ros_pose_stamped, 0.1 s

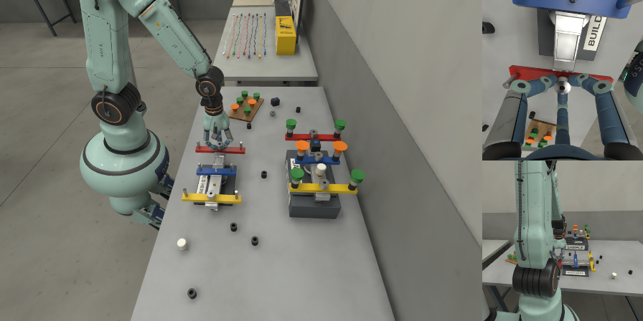R 299 -15 104, 1 0 -100, -92 39 -1, 21, tips 0 -18 146, 15 9 146, -16 9 146. Base. Camera 451 -675 723, -8 68 -73, 100 8 -3
pose: {position: {x: 0.2987, y: -0.0147, z: 0.1036}, orientation: {x: -0.552, y: 0.834, z: -0.002, w: 0.006}}
gripper: {position: 0.0207}
thumb: {thumb_x: 0.0000, thumb_y: -0.0184, thumb_z: 0.1465}
index: {index_x: 0.0155, index_y: 0.0095, index_z: 0.1461}
middle: {middle_x: -0.0161, middle_y: 0.0091, middle_z: 0.1462}
base: {forward: 0.0000, left: 0.0000, turn_left: 0.000}

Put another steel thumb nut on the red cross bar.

pose: {position: {x: 0.2987, y: -0.0147, z: 0.1036}, orientation: {x: -0.462, y: 0.887, z: -0.003, w: 0.005}}
gripper: {position: 0.0057}
thumb: {thumb_x: 0.0000, thumb_y: -0.0085, thumb_z: 0.1427}
index: {index_x: 0.0041, index_y: 0.0032, index_z: 0.1407}
middle: {middle_x: -0.0038, middle_y: 0.0024, middle_z: 0.1400}
base: {forward: 0.0001, left: 0.0000, turn_left: 0.000}
